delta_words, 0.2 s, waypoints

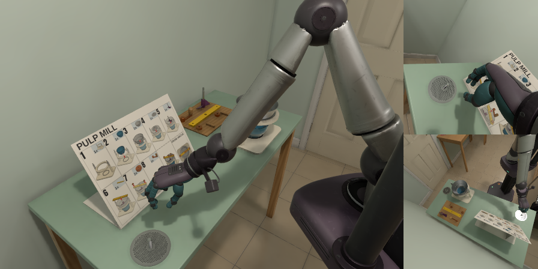R -101 578 514, -23 97 -1, -97 -23 -10, 23, tips 15 28 124, 24 66 125, 6 66 125, -10 40 66, -21 39 59. Base. Camera 719, 1 56 83, 100 -1 0

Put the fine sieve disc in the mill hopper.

R left 31 down 25 near 37 ccw 5 tipright 6 close 1t500500500i500500500m500500500r500500499l500500500
